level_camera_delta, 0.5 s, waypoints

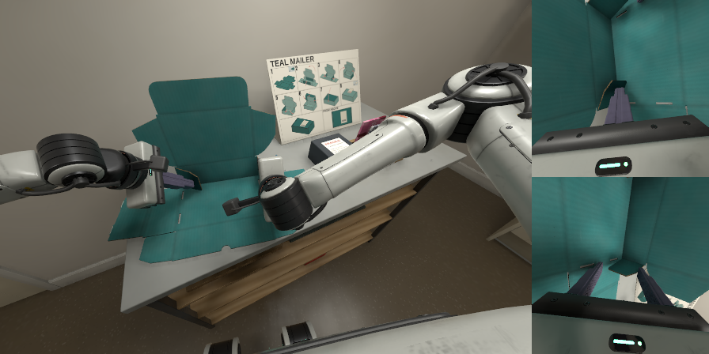R -5 370 352, -13 62 78, -11 -79 61, 82. L -222 375 336, 21 81 55, 22 51 -83, 0. Base. Head -10 46. Camera 421, 0 72 70, 100 0 0

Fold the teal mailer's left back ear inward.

R500510507493500499515 L505502510500500500501 B500500500 E501500
